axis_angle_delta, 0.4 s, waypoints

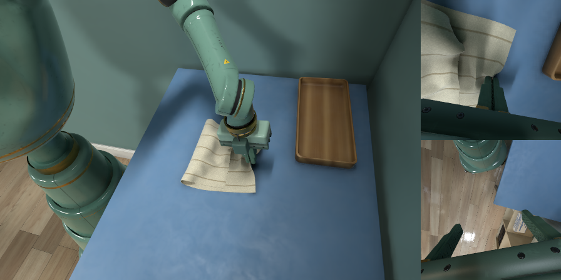R 348 12 262, 0 0 -100, 0 100 0, 110. L 171 510 27, 9 15 -98, 50 85 18, 2. Base. Camera 509 384 593, -60 6 -80, 23 97 -11

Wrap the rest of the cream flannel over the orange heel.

right position: 0.0 0.0 0.0
left position: -1.5 -2.3 2.3; rotation: 0.86 -0.51 0.00 17.6; gripper: 0.0
base: 0.0 0.0 0.0
